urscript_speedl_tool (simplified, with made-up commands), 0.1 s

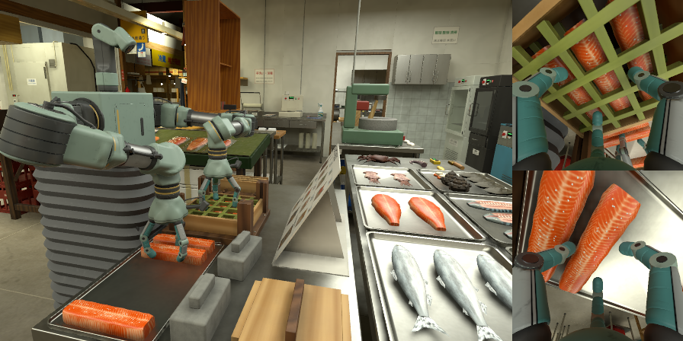R -216 395 728, 0 100 0, -23 0 -97, 70, tips 0 -43 147, 37 21 146, -37 22 146. L -120 347 973, 0 100 0, 97 0 -24, 94, tips 0 56 147, 47 -27 146, -47 -27 146. Base. Camera 427, 0 24 97, 100 -1 0

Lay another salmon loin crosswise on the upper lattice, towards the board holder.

right: speedl(in_tool([-0.003, -0.002, 0.015, 0.00, 0.00, 0.00]), a=5)
right: rq_move(129)
right: set_thumb([0.000, 0.000, 0.000])
right: set_index([0.000, 0.000, 0.000])
right: set_middle([0.000, 0.000, 0.000])
left: speedl(in_tool([0.000, 0.000, 0.000, 0.00, 0.00, 0.00]), a=5)
left: rq_move(86)
left: set_thumb([0.000, 0.000, 0.000])
left: set_index([0.000, 0.000, 0.000])
left: set_middle([0.000, 0.000, 0.000])
set_base([0.000, 0.000, 0.00])
